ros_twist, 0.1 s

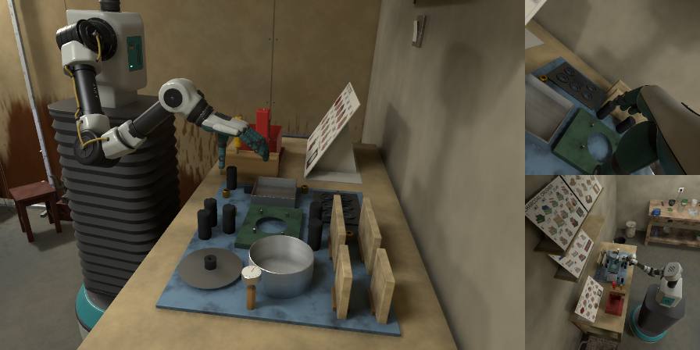R 560 -317 167, 29 4 -96, 94 17 29, 96, tips 15 -12 123, 21 106 124, 4 106 125, -13 107 122, -28 104 102. Base. Camera 822 -1148 505, -23 89 -40, 97 26 3

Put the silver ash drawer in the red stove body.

twist: {linear: {x: 0.012, y: 0.117, z: -0.002}, angular: {x: 0.12, y: 0.21, z: 0.06}}
gripper: {position: 0.096}
thumb: {thumb_x: 0.000, thumb_y: 0.000, thumb_z: 0.000}
index: {index_x: 0.000, index_y: 0.000, index_z: 0.000}
middle: {middle_x: 0.000, middle_y: 0.000, middle_z: 0.000}
ring: {ring_x: 0.000, ring_y: 0.000, ring_z: 0.000}
little: {little_x: 0.000, little_y: 0.000, little_z: 0.000}
cmd_vel: {linear: {x: 0.000, y: 0.000}, angular: {z: 0.00}}
